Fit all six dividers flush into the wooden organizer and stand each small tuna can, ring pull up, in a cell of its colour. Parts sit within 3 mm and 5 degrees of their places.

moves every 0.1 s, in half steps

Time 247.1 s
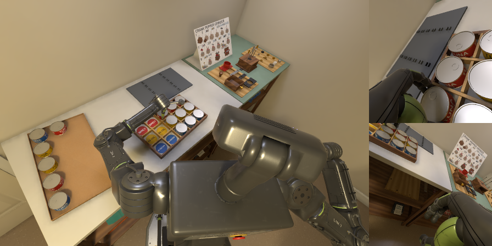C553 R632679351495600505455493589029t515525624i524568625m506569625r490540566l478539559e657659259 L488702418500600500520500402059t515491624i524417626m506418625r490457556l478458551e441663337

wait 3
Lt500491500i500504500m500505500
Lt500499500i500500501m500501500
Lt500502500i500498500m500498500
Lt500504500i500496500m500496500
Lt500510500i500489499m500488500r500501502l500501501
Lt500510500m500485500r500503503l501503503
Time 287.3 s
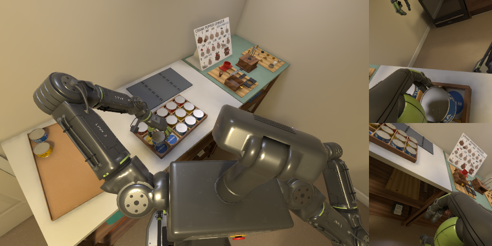C553 R632679351495600505455493589029t515525624i524568625m506569625r490540566l478539559e657659259 L491688368500600499400500502060t515491624i524416625m506418625r490457556l478458551e432589330

L569510559502506499500e537542560
L551512544502504499500e522542543
L533510529502504499500e506542527
L513506515e498528513
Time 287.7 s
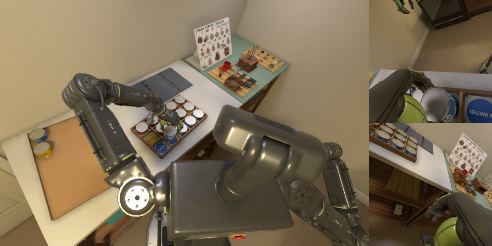C553 R632679351495600505455493589029t515525624i524568625m506569625r490540566l478539559e657660259 L503690378499600499400499506060t515491624i524416625m506418625r490457556l478458551e438598340

L501500506
hold
hold
L498498497502500499500
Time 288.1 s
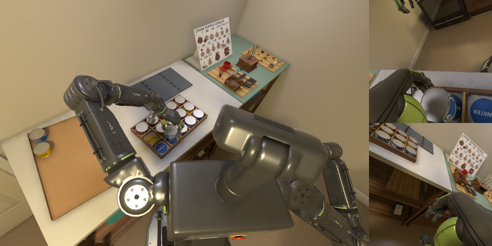C553 R632679351495600505455493589029t515525624i524568625m506569625r490540566l478539559e657659259 L504690379500600500400500506060t515491624i524416625m506418625r490457556l478458551e437599341

hold
hold
R498504497e500508500 L497496499e501502497
R498510497e500516500 Le500504496
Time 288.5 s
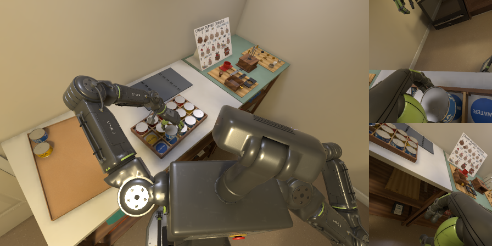C553 R632680351495600505455493589029t515525624i524568625m506569625r490540566l478539559e657660259 L503691379500600500400500506060t515491624i524416625m506418625r490457556l478458551e437599341

R499516498e500522500 Le499508494
R499522498e501526502 Le498508492
R499528498e500532500 Le498512489
R498532497e500536500 Le497514488
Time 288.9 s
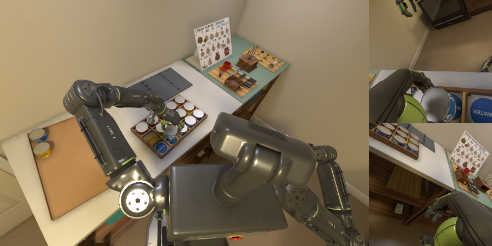C553 R632686351495600505455493589029t515525624i524568625m506569625r490540566l478539559e657666259 L504691379500600500400500506060t515491624i524416625m506418625r490457556l478458551e437601339

R496534498e500538500 Le499516487
R497538499e500540500 L499496498e499518487
R499540498e500540500 Le499518487
R499540498e500540500 Le499520487
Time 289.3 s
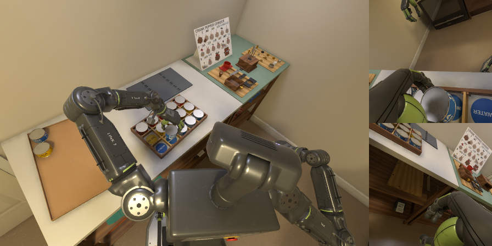C553 R632695351495600505455493589029t515525624i524568625m506569625r490540566l478539559e657674259 L504690379500600500400500506060t515491624i524416625m506418625r490457556l478458551e436605336

R499538498e500540500 Le499520487
R497534499e501540502 Le499520487
R497532499e501538502 Le502520487
R499528498e501532502 Le501518490
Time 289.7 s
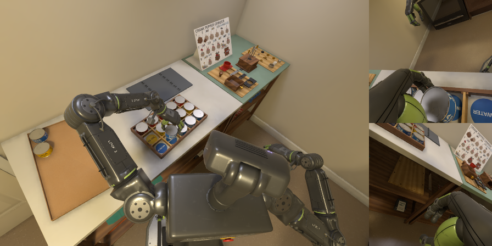C553 R632703351495600505455493589029t515525624i524568625m506569625r490540566l478539559e657683259 L504690379500600500400500506060t515491624i524416625m506418625r490457556l478458551e436610333

R499524498e500526500 L498498501e500516493
R499518498e500520500 Le501512495
R497512499e500514500 L498500501
hold
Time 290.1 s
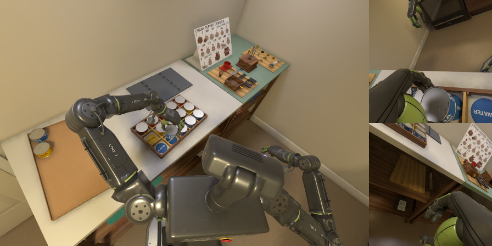C553 R632707351495600505455493589029t515525624i524568625m506569625r490540566l478539559e657687259 L504690379500600500400500506060t515491624i524416625m506418625r490457556l478458551e436612331

hold
hold
hold
L505510493e495512503
L508522486e490520506
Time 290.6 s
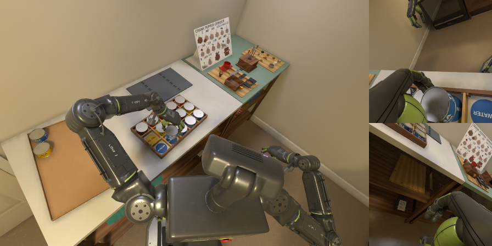C553 R632707351495600505455493589029t515525624i524568625m506569625r490540566l478539559e657687259 L505692378500600500400500506060t515491624i524416625m506418625r490457556l478458551e436613332

L506530490e492522509
L502532496
L499534498
L496532498
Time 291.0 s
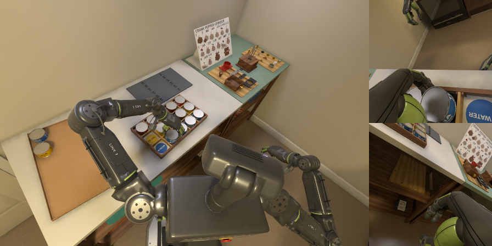C553 R632707351495600505455493589029t515525624i524568625m506569625r490540566l478539559e657687259 L505699377500600500400500506060t515491624i524416625m506418625r490457556l478458551e435617334

L497526499
L499518498
L499508498
hold
hold
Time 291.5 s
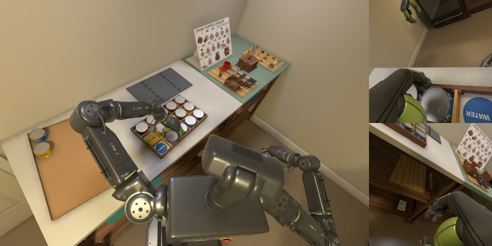C553 R632707351495600505455493589029t515525624i524568625m506569625r490540566l478539559e657687259 L505702377500600500400500506061t515492624i524416625m506417625r490457556l478458551e435619335

Lt500491500i499505500m500504500
Lt501500500i500500501m500501500
Lt500502500i500498500m500498500
Lt500504500i500496500m500496500
Lt500509500i500490500m500488500r500501502l500501501
Lt500510500i500489500m500488500r500503503l501502505
L498500501t500506500i500490500m500492500r500502506l500501504
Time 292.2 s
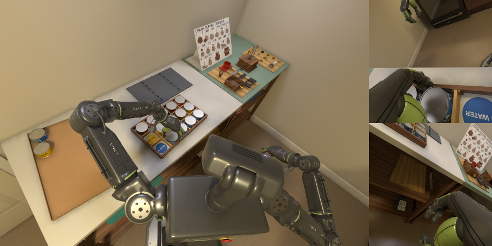C553 R632707351495600505455493589029t515525624i524568625m506569625r490540566l478539559e657687259 L505703377500600500400500506077t515500624i524406626m506410625r490458557l478460552e435619335

Li500497500m500493500r500501504l501502504
L501490502i500501500m500492500l500501504
L500474500r500500502l501501504
L485460497500496500500m500497500r500500502l500499503
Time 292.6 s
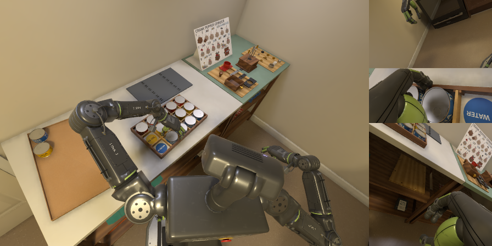C553 R632707351495600505455493589029t515525624i524568625m506569625r490540566l478539559e657687259 L505700377500600500400500506084t515502624i524404626m506403625r490459562l478461558e435618335

L458456492500490500500m500501500r500500502l501500502
L425466486500482500500m500502500r500500502l500500501
L394484480500474500500m500502500r500500502e436502421
L380496477500470500500r500500502e430516411
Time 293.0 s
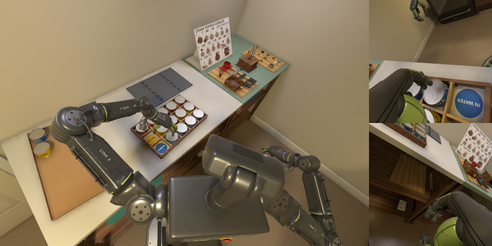C553 R632707351495600505455493589029t515525624i524568625m506569625r490540566l478539559e657687259 L491694375500600500400500494083t515502624i524405626m506404625r490459564l478461559e426615322

L378500476498470501500e435522408
L376500477498470501500
L377500479498470501500
L377500479498470501500
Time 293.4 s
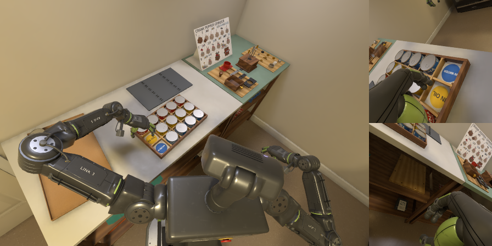C553 R632707351495600505455493589029t515525624i524568625m506569625r490540566l478539559e657687259 L465694370501600500404501471083t515502624i524405626m506404625r490459566l478461559e413621301

L376500477499470503500
L377498479499470503500
L380498480499470503500
L380500480499470503500
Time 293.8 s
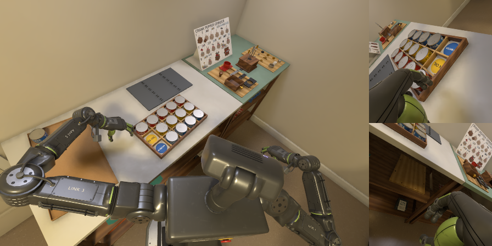C553 R632707351495600505455493589029t515525624i524568625m506569625r490540566l478539559e657687259 L439694365501600501413501451083t515502624i524405626m506404625r490459566l478461559e406632284

R501500502 L377500479498470504500
L377500479497470502500
L376498477497470502500
L374498478499470503500
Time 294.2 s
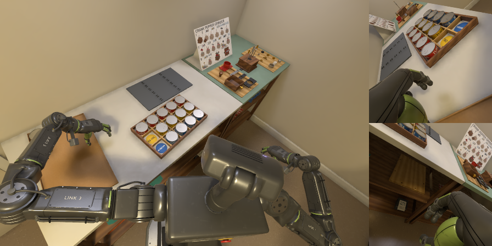C553 R632707351495600505455493589029t515525624i524568625m506569625r490540566l478539559e657687259 L413694360501600500426501433083t515502624i524405626m506404625r490459566l478461559e406633276

L374498478499468503500
L374498478499468503500
L376498477499470503500
L379498478498470501500
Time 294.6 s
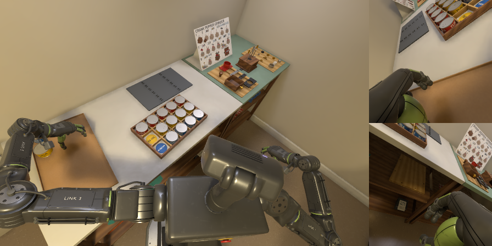C553 R632707351495600505455493589029t515525624i524568625m506569625r490540566l478539559e657687259 L386694355501600501443501418083t515502624i524405626m506404625r490459566l478461559e406634275

L380498480498470501500
L395500482499472503500
L428504488499480503500
L451504491498486501500
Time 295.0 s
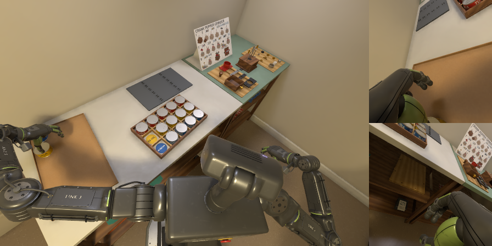C553 R631707351495600505455493589029t515525624i524568625m506569625r490540566l478539559e657687259 L365694351501600501460501408083t515502624i524405626m506404625r490459566l478461559e404642279

L461504493498490501500
L461506493498490501500
L462508494498490501500
L463508496499490503500
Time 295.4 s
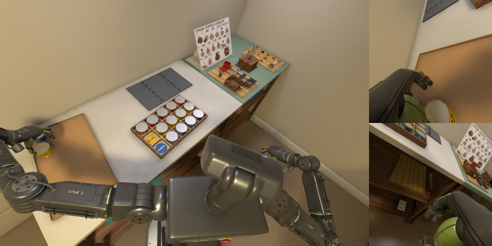C553 R632707351495600505455493589029t515525624i524568625m506569625r490540566l478539559e657687259 L356696349501600500467500406083t515502624i524405626m506404625r490459566l478461559e404643285

L477506500
hold
hold
hold
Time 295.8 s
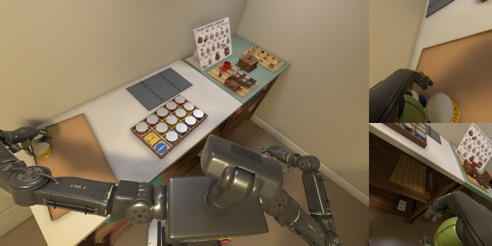C553 R632707351495600505455493589029t515525624i524568625m506569625r490540566l478539559e657687259 L353697349500600500469500405083t515502624i524405626m506404625r490459566l478461559e404642289

L496510498t500495500i500504500m500505500
L493520495
L494528497t500495500i500504500m500505500
L498528501t500495500i500504500m500505500
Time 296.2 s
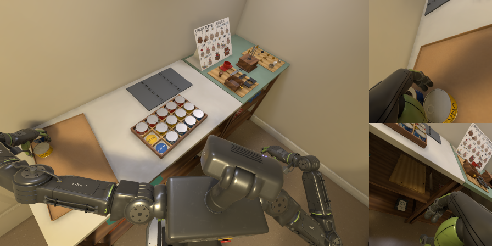C553 R632707351495600505455493589029t515525624i524568625m506569625r490540566l478539559e657687259 L352701349500600500469500405074t515497624i524408626m506409625r490459566l478461559e404644291

L501518502t500495500i500505500m500505500
Lm500505500
L503498501t500496500i500505500m500505500
Lt500496500i500505500m500505500
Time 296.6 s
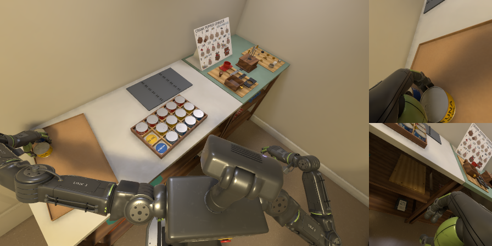C553 R632707351495600505455493589029t515525624i524568625m506569625r490540566l478539559e657687259 L352703349500600500469500405064t515493624i524414625m506415625r490459566l478461559e404645291

Lt500496500i500505500m500505500
Li500501500m500501500
Lt501490500i499503500m500504499r500500498l501499498
Lt501483499i499506500m500507499r500500497
Lt501482499i499508500l501500497
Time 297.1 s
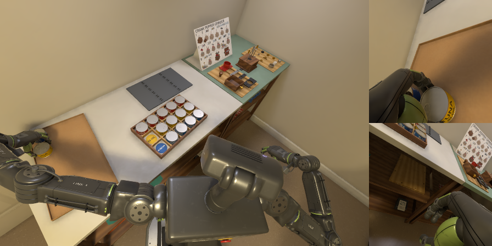C553 R632707351495600505455493589029t515525624i524568625m506569625r490540566l478539559e657687259 L352703349500600500469500405060t515491625i524415626m506417625r490459563l479460557e404645291

Lt501482498i499509499m500509498r500500497l500500498
Lt501482498i499510499m500510498r500500497l500500498
Ll501500498
Lr500500497l501499498
hold
Lr500499497l500500498
Ll500500498
hold
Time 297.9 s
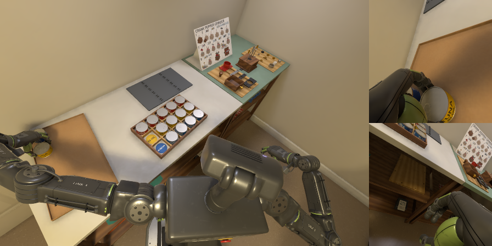C553 R632707351495600505455493589029t515525624i524568625m506569625r490540566l478539559e657687259 L352703349500600500469500405059t515491624i524416625m506417625r491459558l479460553e404645291

Lr499499498l500499498
L504490502
L506476503
L514466504
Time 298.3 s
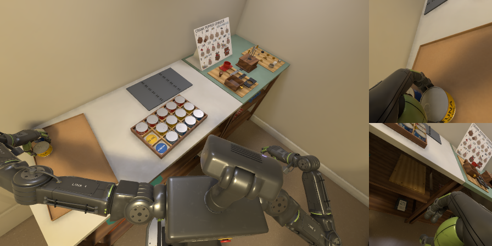C553 R631707351495600505455493589029t515525624i524568625m506569625r490540566l478539559e657687259 L352700349500600500469500405059t515491624i524416625m506417625r490458556l478459551e404644290

L524464505e494504462
L530464508e495524455
L531464510e495540464
Re500498500 L538464513502504499500e499564478
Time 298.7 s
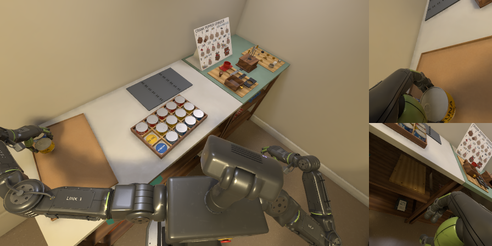C553 R632707351495600505455493589029t515525624i524568625m506569625r490540566l478539559e657687259 L358693350500600500469500405059t515491624i524416625m506417625r490458556l478459551e404648281

L547470514500508500500e499578491
L551472512500508500500
L552470514500508500500
L569478516498516501500
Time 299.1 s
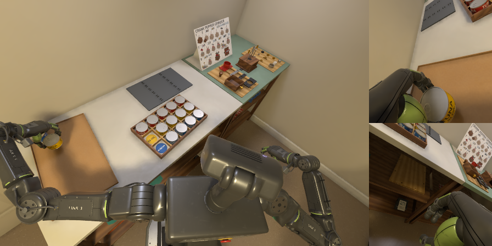C553 R632707351495600505455493589029t515525624i524568625m506569625r490540566l478539559e657687259 L369688353500600500463500407059t515491624i524416625m506417625r490458556l478459551e404662279

L600488521500530500500
L621498525499538498500
L627498528499540498500
L628498530499540498500
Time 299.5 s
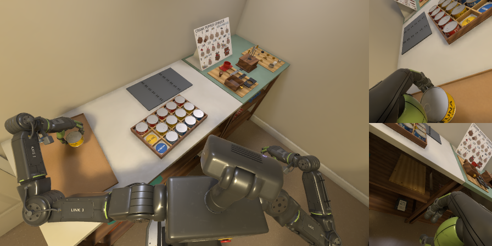C553 R632707351495600505455493589029t515525624i524568625m506569625r490540566l478539559e657687259 L394687358499600500439499421059t515491624i524416625m506417625r490458556l478459551e405668279

L625500529501540497500
L620500528501540497500
L609498525501536497500t500482498i500509500m500509499r500499500l500499500
L601496523502534499500
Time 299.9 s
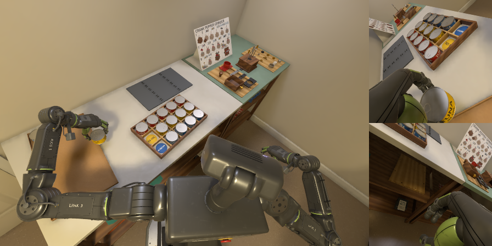C553 R632707351495600505455493589029t515525624i524568625m506569625r490540566l478539559e657687259 L419687363499600500419499441059t515491624i524416625m506417625r490458556l478458551e404661280

L601498523502532499500e502344511
L603498522501532497500
L618502529501536497500
L622500531501538497500
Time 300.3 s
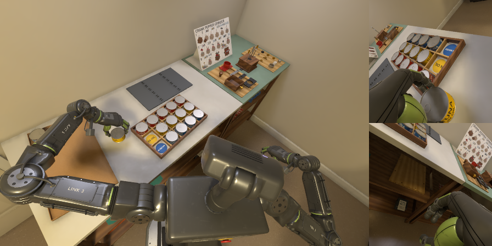C553 R632707351495600505455493589029t515525624i524568625m506569625r490540566l478539559e657687259 L441687367499600500407499463059t514491624i524416626m507417626r490457556l478458551e406633287

L624502530501540497500
L626502531501540497500
L615504528501536497500e542462589
L602508524502532499500e540480581
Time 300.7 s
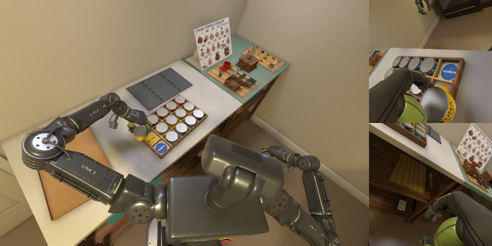C553 R632707351495600505455493589029t515525624i524568625m506569625r490540566l478539559e657687259 L467688372499600499400499491059t514491624i524416626m507417626r490457556l478458551e415620306

L578512519502526499500
L557512515501520497500
L533508509501510497500
L512504505
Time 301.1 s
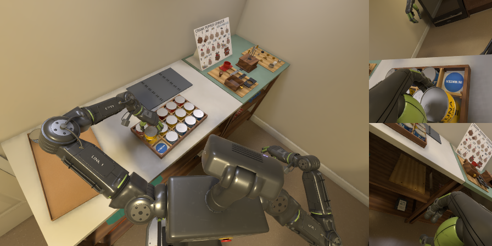C553 R632707351495600505455493589029t515525624i524568625m506569625r490540566l478539559e657687259 L478691375499600499400499503059t514491624i524416626m507417626r490457556l478458551e421619317

L501500502502500499500
Lt502482498
hold
hold
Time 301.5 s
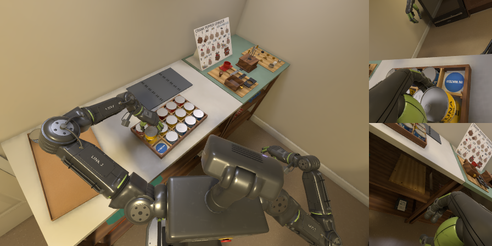C553 R632707351495600505455493589029t515525624i524568625m506569625r490540566l478539559e657687259 L478691375500600500400500503059t514490624i524416626m507417626r490457556l478458551e421619317

L497498499
L495498499
hold
hold
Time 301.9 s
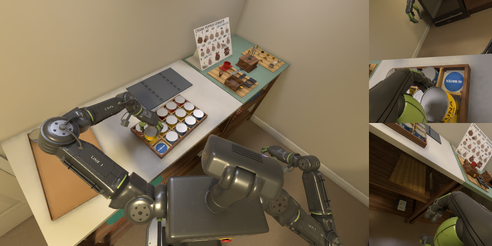C553 R632707351495600505455493589029t515525624i524568625m506569625r490540566l478539559e657687259 L477691375500600500400500503059t515490624i524416626m507417626r490457556l478458551e421619317

hold
L499518503
L499536503
L498544501
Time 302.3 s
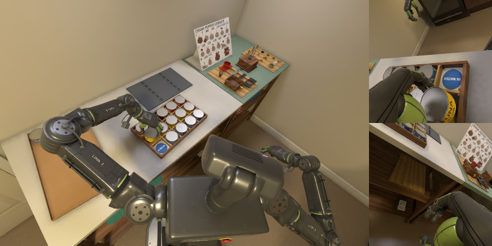C553 R632707351495600505455493589029t515525624i524568625m506569625r490540566l478539559e657687259 L477696375500600500400500503059t515490624i524416626m507417626r490457556l478458551e421620318

L500538500
L500528500
L500518500
L499510498
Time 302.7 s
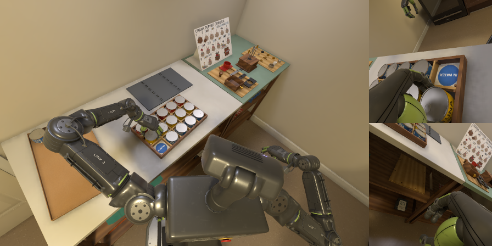C553 R632707351495600505455493589029t515525624i524568625m506569625r490540566l478539559e657687259 L477702375500600500400500503059t515490624i524416626m507417626r490457556l478458551e421622321

hold
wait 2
L501500502
L502502503t503482498i499509499
hold
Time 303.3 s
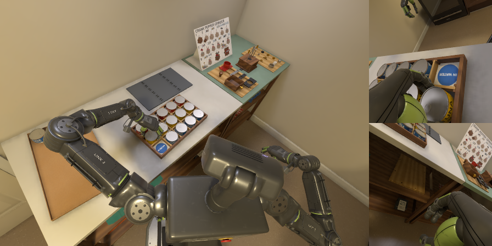C553 R632707351495600505455493589029t515525624i524568625m506569625r490540566l478539559e657687259 L478702376500600500400500503059t515491624i524416626m507417626r490457556l478458551e421623321

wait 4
L499500498t500482498m499509498
hold
L499500498
hold
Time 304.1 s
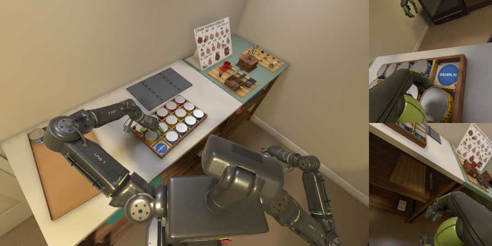C553 R632707351495600505455493589029t515525624i524568625m506569625r490540566l478539559e657687259 L478702376500600500400500503059t515491624i524416625m506417625r490457556l478458551e421623321

hold
Lt500491500i500504500m500504499
Lt501500500i500500501m500501500
Lt500502500i500498500m500498500
Lt500504500i500496500m500496500
Lt500509500i500490499m500489500r500501502l500501501
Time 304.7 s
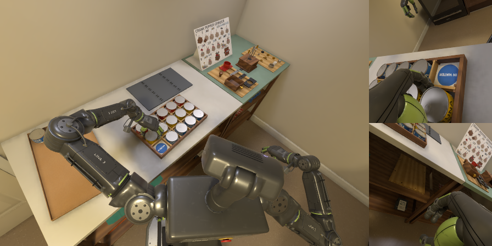C553 R632707351495600505455493589029t515525624i524568625m506569625r490540566l478539559e657687259 L478702376500600500400500503066t515494624i524413625m506414625r490457556l478458551e421623321

Lt500510500i500489500m500488500r500503503l501502505
Lt500507500m500491500r500502506l500501503
Lt500502500i500498500m500491500r500501504l501501505
Lm500491500l500501504
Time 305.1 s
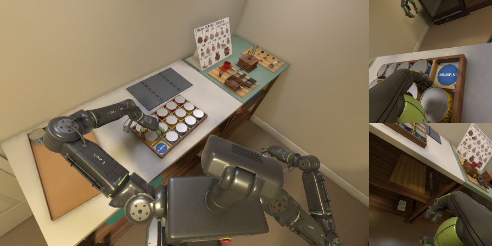C553 R632707351495600505455493589029t515525624i524568625m506569625r490540566l478539559e657687259 L477702375500600500400500503083t515502624i524404625m506405625r490460562l478460556e421623321

Li500502500m500495500r500500502
L500490500r500500502l500501502
L500472500r500500502
L483460498500494500500m500502500r500500502l501500501
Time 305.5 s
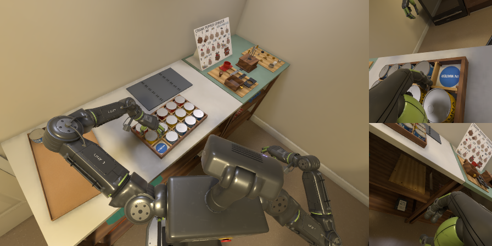C553 R632707351495600505455493589029t515525624i524568625m506569625r490540566l478539559e657687259 L477699376500600500400500502084t515502624i524405625m506401625r490460564l478461559e421622320

L454458497500482500500m500503500r500500502e476496454
L421468495500468500500m500503500r500500502
L394484492500456500500m500502500
L379496491500450500500
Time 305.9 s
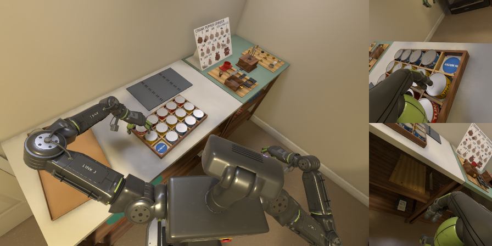C553 R632707351495600505455493589029t515525624i524568625m506569625r490540566l478539559e657687259 L459694374500600500403500476083t515502624i524405625m506404625r490460566l479461559e414622307

L378500492500448500500
L377500495498448501500e468538421
L379500494498448501500
L376500493499448503500
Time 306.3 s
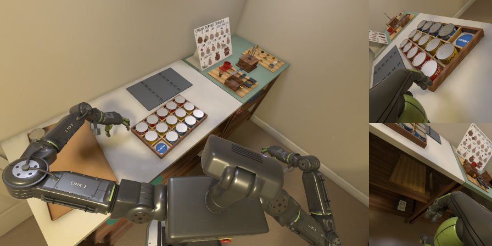C553 R632707351495600505455493589029t515525624i524568625m506569625r490540566l478539559e657687259 L433694373501600500419501441082t515502624i524405625m506404625r490460566l479461559e407631290

L376498493499448503500
L376498493498448501500
L376500493498448501500
L376500493499448503500
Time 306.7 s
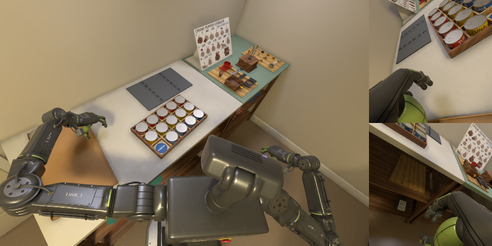C553 R632707351495600505455493589029t515525624i524568625m506569625r490540566l478539559e657687259 L407694371502600500447501415082t515502624i524405625m506404625r490460566l479461559e405637281

L374498494499448503500
L374496494499446503500
L373498492499446503500
L373498492499448503500
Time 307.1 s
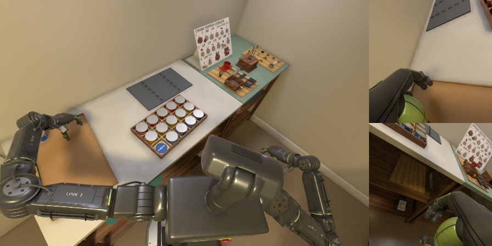C553 R632707351495600505455493589029t515525624i524568625m506569625r490540566l478539559e657687259 L380694370502600500484501401082t515502624i524405625m506404625r490460566l479461559e405635280

L376498493499448503500
L379498494499448503500
L381496495499450503500
L390498494499454503500
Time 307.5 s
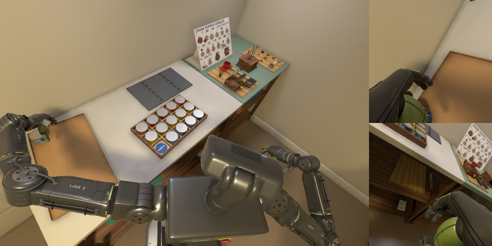C553 R632707351495600505455493589029t515525624i524568625m506569625r490540566l478539559e657687259 L355694368502600500521500402082t515502624i524405625m506404625r490460566l479461559e405636287

L403504496499458503500
L418508499500464504500e509506571
L438510501500472504500
L460506502499482503500
